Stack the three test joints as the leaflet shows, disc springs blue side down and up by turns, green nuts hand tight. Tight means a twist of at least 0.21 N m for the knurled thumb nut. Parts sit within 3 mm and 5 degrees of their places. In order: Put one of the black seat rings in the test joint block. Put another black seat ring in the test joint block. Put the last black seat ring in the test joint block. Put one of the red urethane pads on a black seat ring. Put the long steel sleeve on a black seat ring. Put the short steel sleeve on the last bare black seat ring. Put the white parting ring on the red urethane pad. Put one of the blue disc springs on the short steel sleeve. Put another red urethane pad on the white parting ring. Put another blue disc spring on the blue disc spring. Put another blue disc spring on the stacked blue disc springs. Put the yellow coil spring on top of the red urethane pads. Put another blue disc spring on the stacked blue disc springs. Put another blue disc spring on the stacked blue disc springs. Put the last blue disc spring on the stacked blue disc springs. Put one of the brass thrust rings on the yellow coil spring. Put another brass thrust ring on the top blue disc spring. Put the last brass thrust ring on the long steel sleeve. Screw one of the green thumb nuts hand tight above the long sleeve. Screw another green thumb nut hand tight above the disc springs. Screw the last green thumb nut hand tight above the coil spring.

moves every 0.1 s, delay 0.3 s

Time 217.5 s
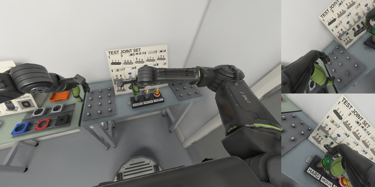C548 R493605345499600500476500597023t511529624i525565625m506568625r491541557l479541552e576557317 L429588324501600501510501400053t515487624i524419626m506419625r490460566l479461559e371540251 E490548

R503498500500508500500t512530488r500502499
R503499500500507500500
R503499500500508499500t513530488
R503498500500508499500
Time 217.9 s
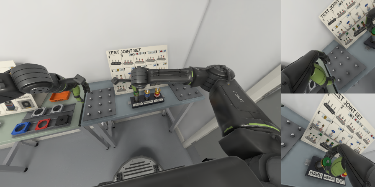C548 R493605345500600500497500600022t510529624i526564625m505567625r490541557l478542551e572557318 L429589324501600501510500400053t515487624i524419626m506419625r490460566l479461559e371540251 E490548

R503498500500508500500
R503499500500508500500t514531487
R503499500500508500500
R503498500500508500500e493498501
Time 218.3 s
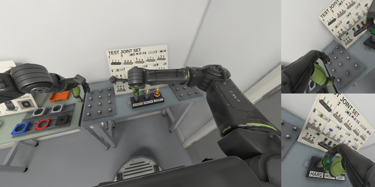C548 R493605345500600500507500600021t511529624i526564625m505566625r490543556l478542551e569558319 L429589324501600501510500400053t515487624i524419626m506419625r490460566l479461559e371540251 E490548

R501499499500499500500
hold
hold
R501499499500501500500t513530487i495483493
